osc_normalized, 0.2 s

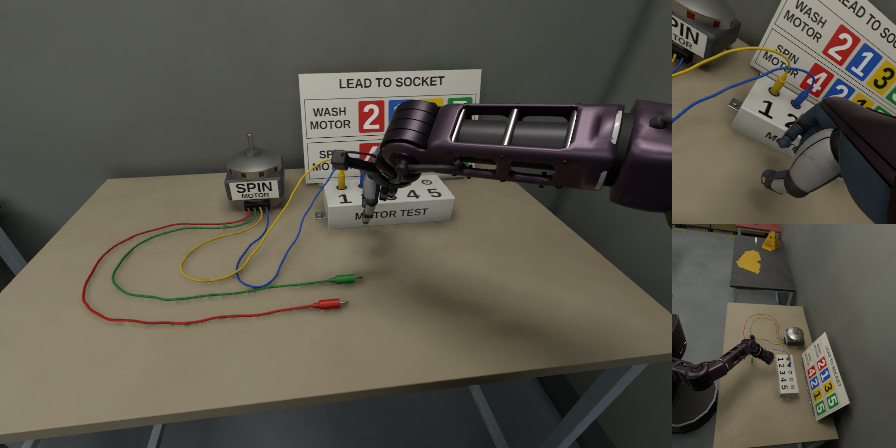R 602 -59 84, 7 16 -98, 100 -5 6, 17, tips 13 19 104, 13 60 105, 6 37 62, -8 33 55, -18 33 50. Base. Head -1 35. Camera 139 -3 385, 81 -1 -58, -1 -100 0

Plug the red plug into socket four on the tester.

[-0.211, 0.099, -0.033, -0.343, 0.008, 0.052, 0.57, 0.000, 0.000, 0.000, 0.000, 0.000, 0.000, 0.000, 0.000, 0.000, 0.000, 0.000, 0.000, 0.000, 0.000, 0.000, 0.000, 0.000, 0.000, 0.000, 0.000]
